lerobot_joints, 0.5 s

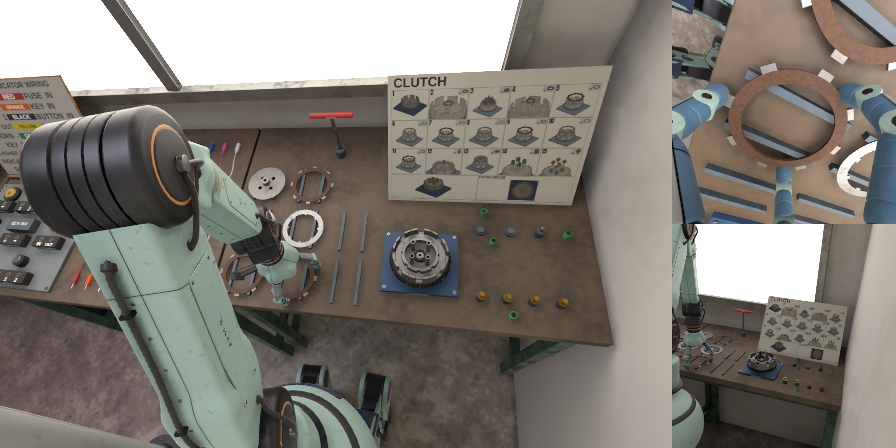R joints -15 18 139 -10 13 24, 280 82 14, 0 0 -100, 100 0 0, 108, tips 0 -62 147, 54 30 147, -54 31 146. Torso joints 236. Base. Camera 21 -212 810, 45 23 -87, 15 -97 -18
{"j1.pos": -14.7, "j2.pos": 18.3, "j3.pos": 139.1, "j4.pos": -9.9, "j5.pos": 13.3, "j6.pos": 24.2, "grip.pos": 76, "thumb_x.pos": 0.0, "thumb_y.pos": -62.0, "thumb_z.pos": 146.8, "index_x.pos": 53.9, "index_y.pos": 30.4, "index_z.pos": 146.7, "middle_x.pos": -54.4, "middle_y.pos": 31.0, "middle_z.pos": 146.4, "t1.pos": 235.9, "forward.pos": 0.0, "left.pos": 0.0, "turn_left.pos": 0.0}

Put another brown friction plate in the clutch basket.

{"j1.pos": -8.2, "j2.pos": 10.4, "j3.pos": 138.8, "j4.pos": -3.0, "j5.pos": 21.4, "j6.pos": 11.0, "grip.pos": 66, "thumb_x.pos": 0.0, "thumb_y.pos": -56.4, "thumb_z.pos": 147.1, "index_x.pos": 44.1, "index_y.pos": 25.8, "index_z.pos": 147.6, "middle_x.pos": -43.8, "middle_y.pos": 25.3, "middle_z.pos": 147.3, "t1.pos": 235.9, "forward.pos": 0.0, "left.pos": -0.1, "turn_left.pos": 0.0}
